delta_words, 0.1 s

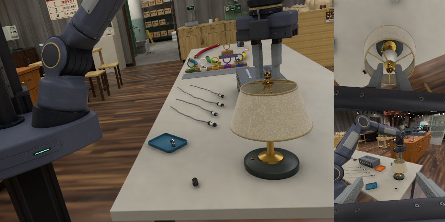R -377 -46 418, 88 17 44, 45 -5 -89, 110. L 194 153 593, 0 100 0, 77 0 -63, 24. Camera 1141, -5 33 94, 99 15 0

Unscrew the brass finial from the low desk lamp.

R right 0 tipaway 0 L right 0 cw 28
